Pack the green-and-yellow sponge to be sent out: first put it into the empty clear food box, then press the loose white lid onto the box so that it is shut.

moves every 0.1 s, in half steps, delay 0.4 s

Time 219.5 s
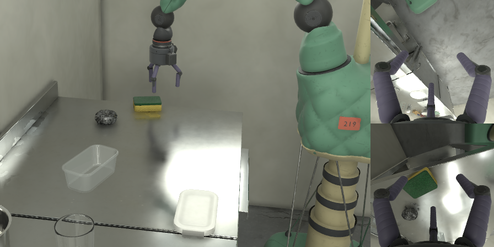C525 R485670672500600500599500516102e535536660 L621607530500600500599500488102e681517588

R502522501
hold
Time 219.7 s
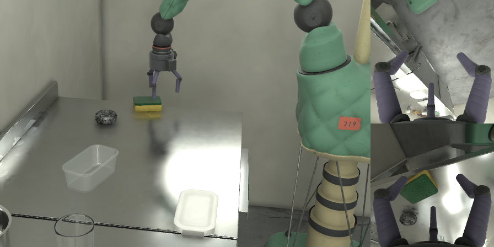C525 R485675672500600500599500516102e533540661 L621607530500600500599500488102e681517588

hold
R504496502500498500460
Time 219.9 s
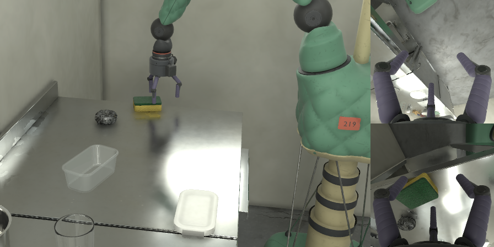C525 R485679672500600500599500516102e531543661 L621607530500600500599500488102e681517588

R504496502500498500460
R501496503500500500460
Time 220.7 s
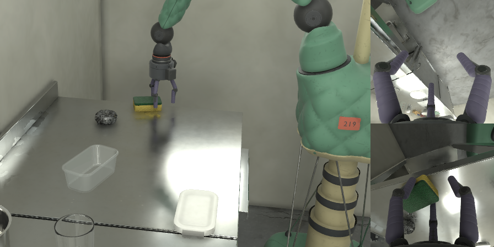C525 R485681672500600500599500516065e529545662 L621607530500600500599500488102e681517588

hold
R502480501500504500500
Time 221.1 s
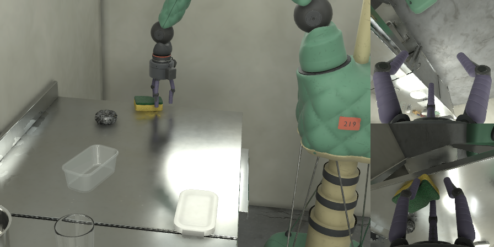C525 R485681672500600500599500516057e530545662 L621607530500600500599500488102e681517588

R495408488494518503500
R490414467492528502500
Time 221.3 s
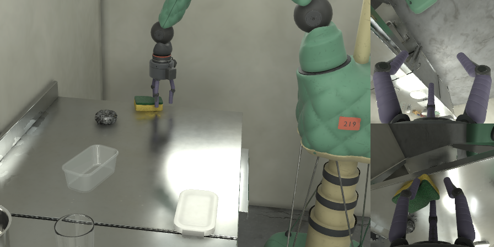C525 R485681672500600500599500516057e530545662 L621607530500600500599500488102e681517588

R484432450489536503500
R478454428487540502500
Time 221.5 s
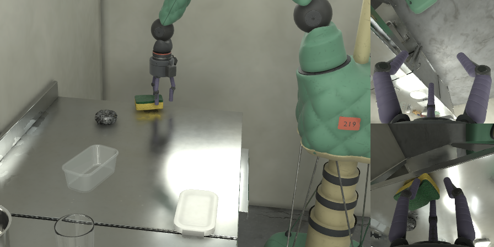C525 R485677672500600499599500513056e531544661 L621607530500600500599500488102e681517588

R473468417485542503500
R472474409483544502500
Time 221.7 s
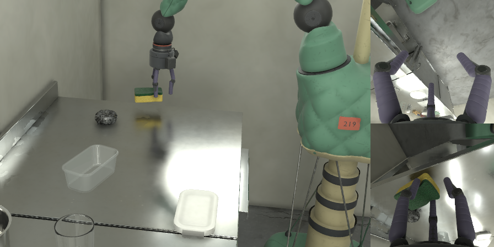C525 R485669670499600497600502508056e534538661 L621607530500600500599500488102e681517588

R471476407483546502500
R469476406484544500500
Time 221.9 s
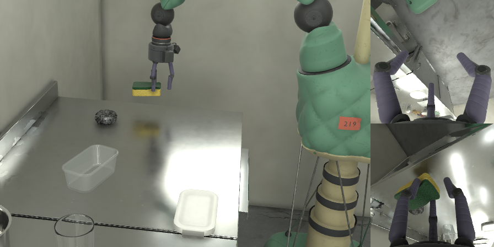C525 R483664666497600495600503497056e537535659 L622607530500600500599500488102e681517588

R469476406484544500500
R469478406482544499500
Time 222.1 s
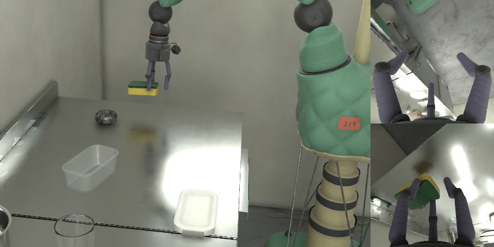C525 R480662658496599491599503484056e538533657 L621607530500600500599500488102e681517588

R471478407480544498500
R471476407481544497500
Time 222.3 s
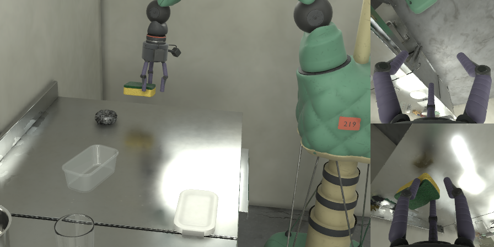C525 R478660650494599487595502470056e538533655 L621607530500600500599500488102e681517588

R471476407481544497500
R469476406481542497500
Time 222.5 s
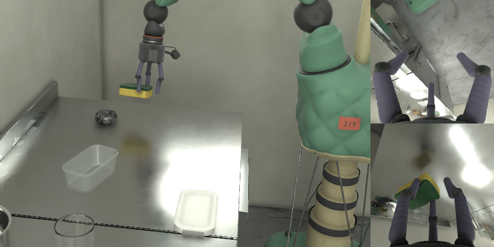C525 R475658642492598483591500458056e537532653 L621607530500600500599500488102e681517588

R471476407481542494500
R471476407479542493500
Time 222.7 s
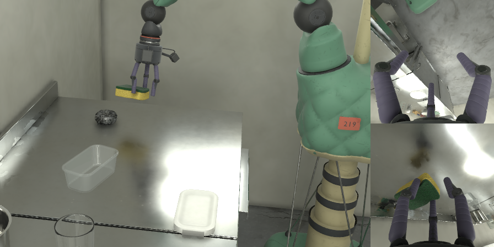C525 R472657633490597479584497446056e537532651 L621607530500600500599500488102e681517588

R471474407479542493500
R469476406479542493500
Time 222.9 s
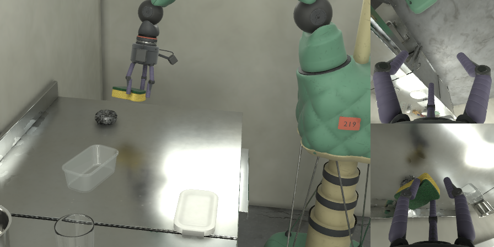C525 R469655625488596476576493436056e536533649 L621607530500600500599500488102e681517588

R471476407479542493500
R470476409478542490500
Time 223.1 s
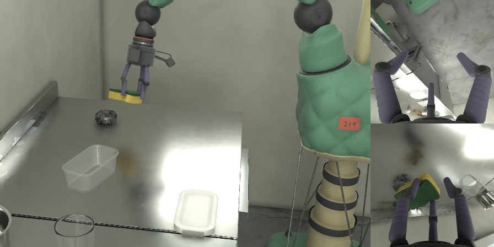C525 R466654617487595472568488427056e536533647 L621607530500600500599500488102e681517588

R471478407478540490500
R469480406478540490500
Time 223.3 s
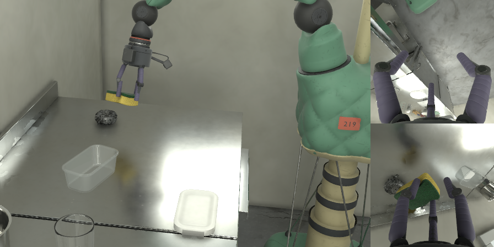C525 R464652609485594468558482420056e535534645 L621607530500600500599500488102e681517588

R469486406479540489500
R469488406477540488500
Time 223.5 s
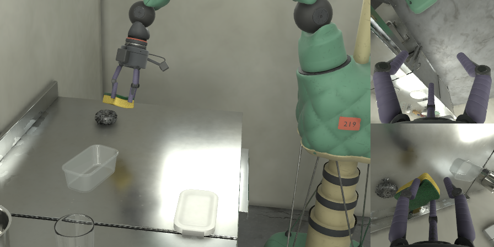C525 R461650601483592465547476415056e534535643 L621607530500600500599500488102e681517588

R470492404475540487500
R471494407475538487500
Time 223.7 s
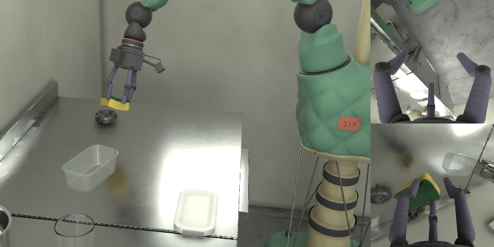C525 R458649593482590461535469412056e532536640 L621607530500600500599500488102e681517588

R469496406475538487500
R469498406476538485500
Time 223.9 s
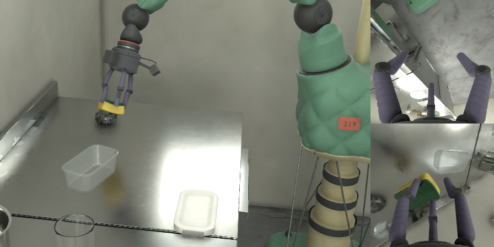C525 R455648584480588458523463410056e531538637 L621607530500600500599500488102e681517588

R470498404475538484500
R470496404475536484500
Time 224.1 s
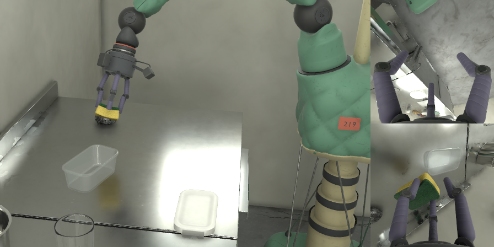C525 R452647576478586454511455411056e529540634 L621607530500600500599500488102e681517588

R472496409475534484500
R476496423478530486500
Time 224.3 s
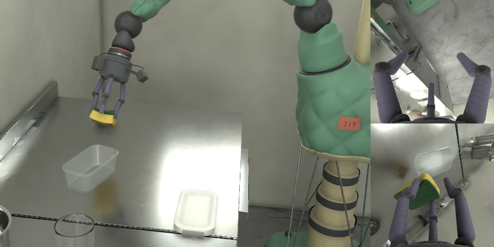C525 R449648568477584451499449414056e527543631 L621607530500600500599500488102e681517588

R482496440483524489500
R490496465489514494500
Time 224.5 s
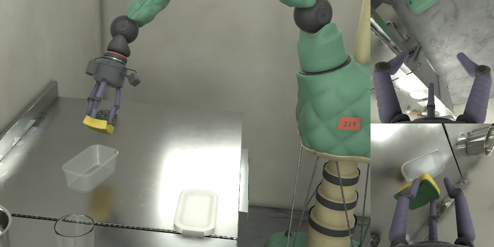C525 R447648559475582448486444419056e526547627 L621607530500600500599500488102e681517588

R497494485
R501496498
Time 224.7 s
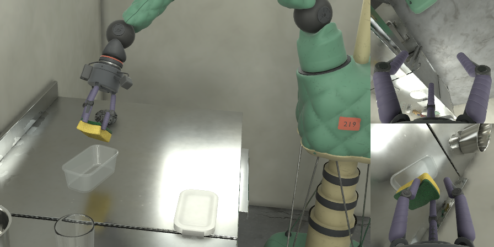C525 R444648551474579445475439425056e524551624 L621607530500600500599500488102e681517588

hold
hold
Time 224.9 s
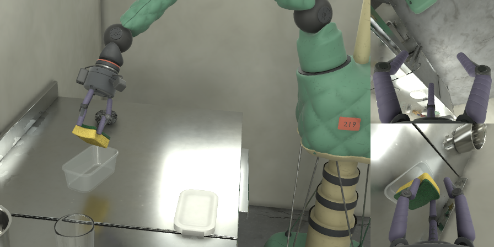C525 R442648546473577443468437429056e523554621 L621607530500600500599500488102e681517588

R505512503500502500500
R510530503
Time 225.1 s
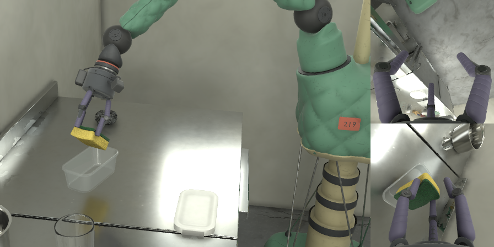C525 R442648545472577442467436431056e523555620 L621607530500600500599500488102e681517588

R511552501500502500500
R508564502
R504562502
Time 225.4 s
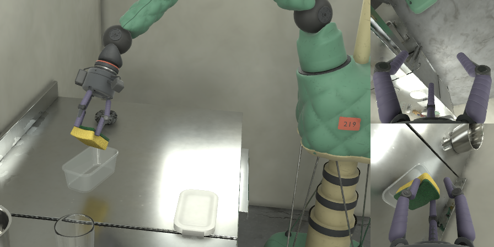C525 R442648545472577442467436431056e523555620 L621607530500600500599500488102e681517588

R504556502
R503542504
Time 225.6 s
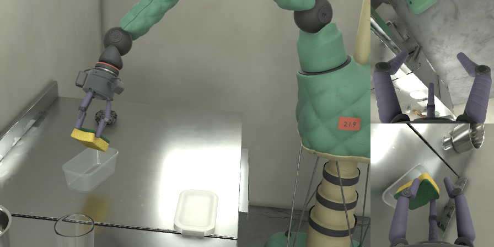C525 R442650545472577442466436431056e523556620 L621607530500600500599500488102e681517588

R503534504499500502532
R503518504
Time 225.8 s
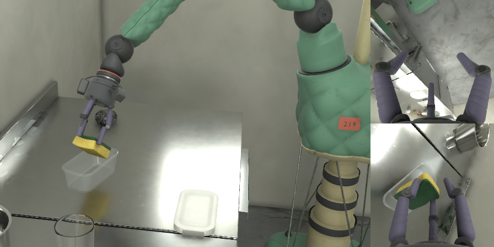C525 R443656545472577443466436431056e522559619 L621607530500600500599500488102e681517588

hold
hold
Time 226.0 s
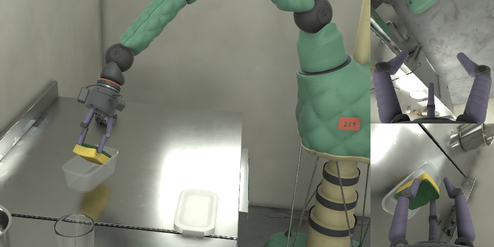C525 R443661545472577443466436431056e521563618 L621607530500600500599500488102e681517588

R504496502
hold
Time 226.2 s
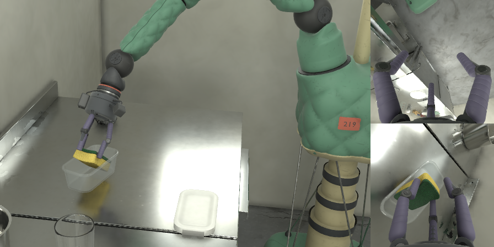C525 R443665545471577442466436431056e520566618 L621607530500600500599500488102e681517588

hold
hold
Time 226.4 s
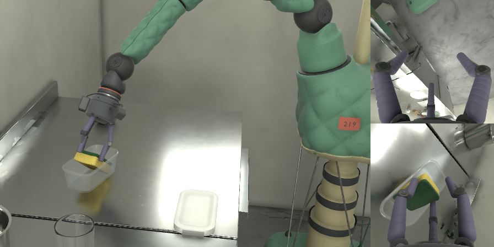C525 R443666545471576442466436431071e520567618 L621607530500600500599500488102e681517588

R504478502504496502500
R504460502506490506500
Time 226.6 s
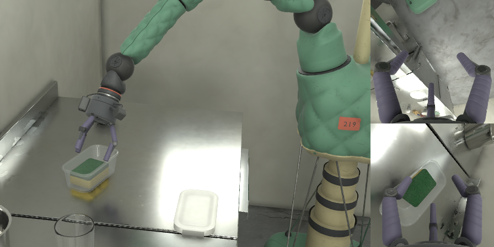C525 R443666545471576442466436431088e520567618 L621607530500600500599500488102e681517588

R509438500509480512500
R521432500514472517495
R530444500517468519500
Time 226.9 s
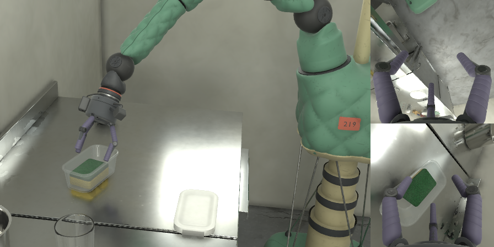C525 R443666545471576442466436431089e520567618 L621607530500600500599500488102e681517588

R535464499519466519491
R543486496519464519500
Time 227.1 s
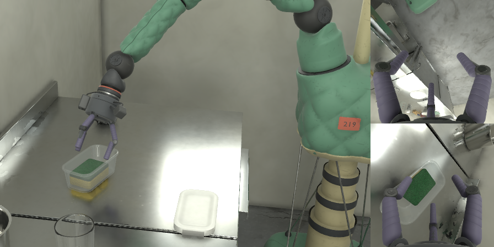C525 R443664545472577443469436430088e520565618 L621607530500600500599500488102e681517588

R548496496517462519491
R552500496517462519500
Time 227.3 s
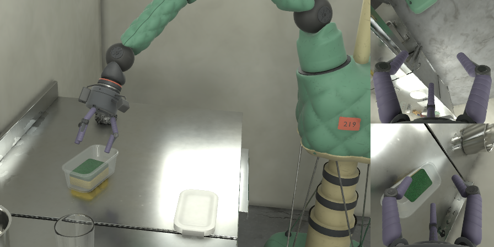C525 R444659545472578444477438425088e522561619 L621607530500600500599500488102e681517588

R553500495517462519496
R555500496517462519500
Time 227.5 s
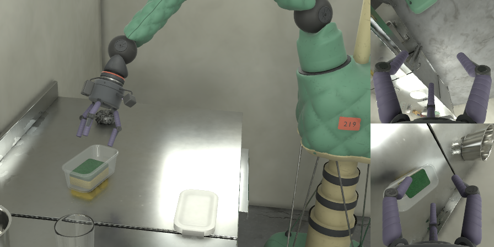C525 R447655545473579445488441420084e523557619 L621607530500600500599500488102e681517588

R553502495518462517496
R552502496518462517500
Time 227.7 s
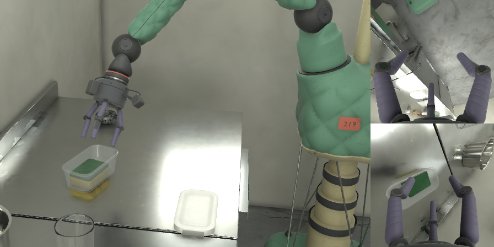C525 R450655544475581447501445416075e525555618 L621607530500600500599500488102e681517588

R553502495516460516496
R552502496516460516500
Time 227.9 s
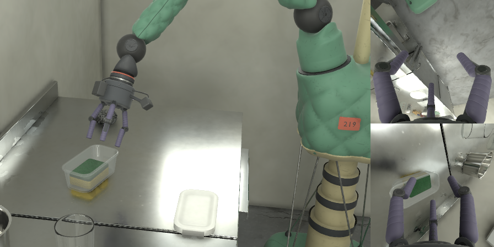C525 R455655543476582448513450414071e526553618 L621607530500600500599500488102e681517588

R555502496515460515496
R553500495515460515500
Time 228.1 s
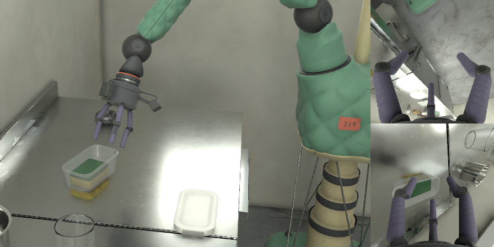C525 R459656543478584450525456414067e527551618 L621607530500600500599500488102e681517588

R554502497515460515496
R552500496515460515500
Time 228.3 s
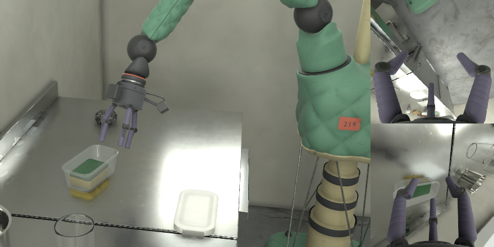C525 R463656542479585452537462416063e529550617 L621607530500600500599500488102e681517588

R553502495515460515496
R553502495515460515500
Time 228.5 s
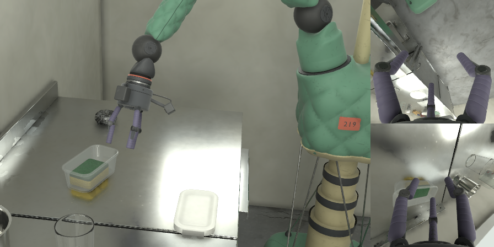C525 R468657542481586454549468419059e530548616 L621607530500600500599500488102e681517588

R553502495513458514496
R552502496513458514500
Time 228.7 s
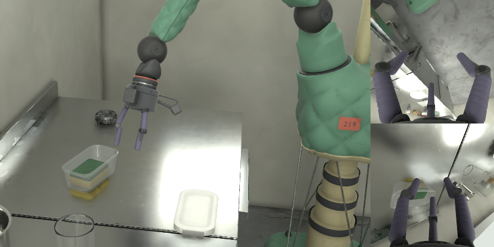C525 R472657541482588455560474424055e531547616 L621607530500600500599500488102e681517588

R554502497514458512497
R553502495512458511500
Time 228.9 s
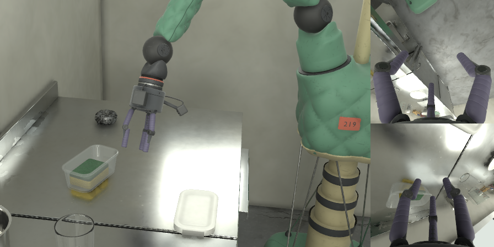C525 R476658541484589457570480431050e533546615 L621607530500600500599500488102e681517588

R552502496512458511496
R553504495512458511500
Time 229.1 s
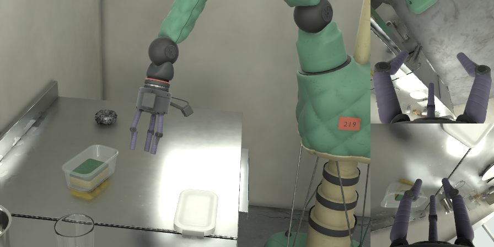C525 R481658540485590459578486439046e534545615 L621607530500600500599500488102e681517588

R552506496512458511500
R552508496512458511500
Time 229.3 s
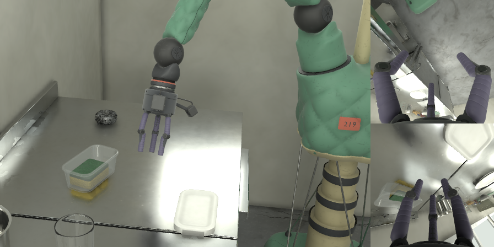C525 R485659540486591461586491450043e535544614 L621607530500600500599500488102e681517588

R550510496510458510500
R550510496510456510500
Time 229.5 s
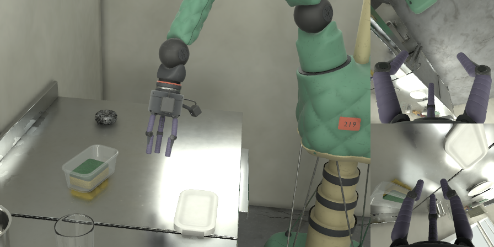C525 R490659539488592462592496460039e536543613 L621607530500600500599500488102e681517588

R550512496510456510500
R550514496509456509500
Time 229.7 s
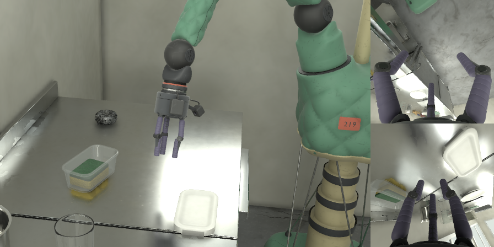C525 R494660538489593465596500472039e537543612 L621607530500600500599500488102e681517588

R550514496510458508500
R550514496510456508500
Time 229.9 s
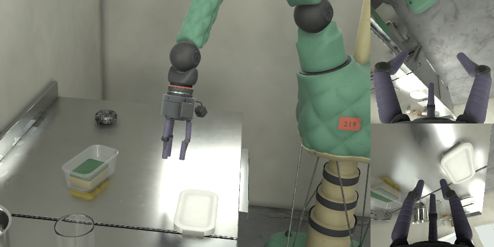C525 R498661538491594467599504485039e538542611 L621607530500600500599500488102e681517588

R548514496510458508500
R542514498508462507500
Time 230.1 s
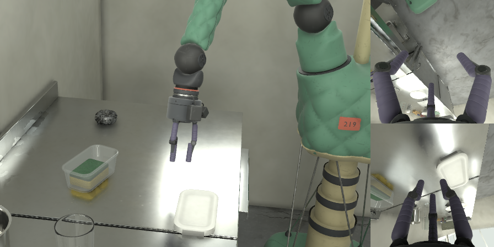C525 R502662537492595468600507498039e539542610 L621607530500600500599500488102e681517588

R536510497506468506500
R523504499
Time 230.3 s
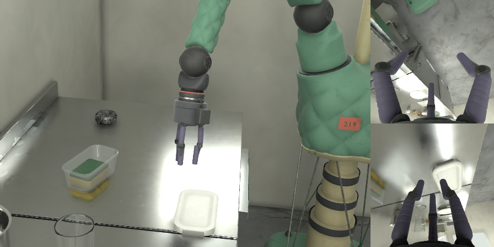C525 R506664537494595470599510511039e540543609 L621607530500600500599500488102e681517588

hold
hold
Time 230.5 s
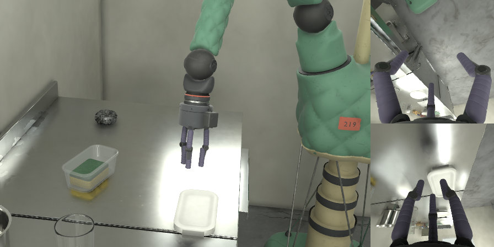C525 R510666536496596472596511524039e540543607 L621607530500600500599500488102e681517588

hold
R504510500
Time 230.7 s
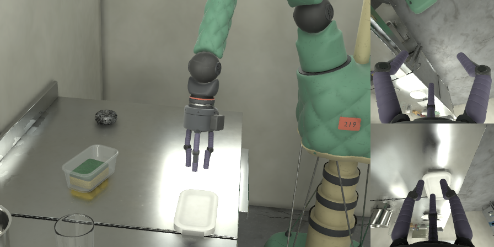C525 R514667536497596474593513534039e541544606 L621607530500600500599500488102e681517588

R506524497
R508544493
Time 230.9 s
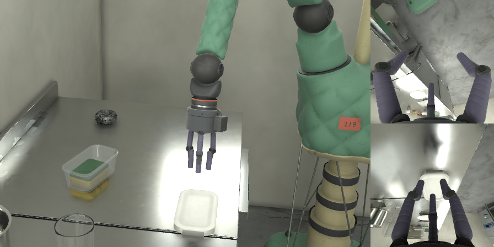C525 R515667536497597474592513538039e541544606 L621607530500600500599500488102e681517588

R509556491
R507554495
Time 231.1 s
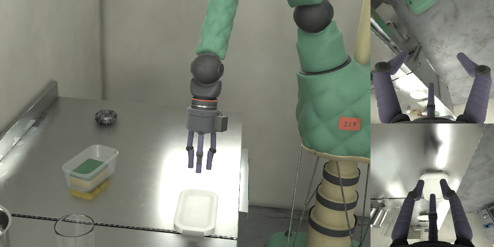C525 R515667536497597474592513538039e541544606 L621607530500600500599500488102e681517588

R506548497
R503538499
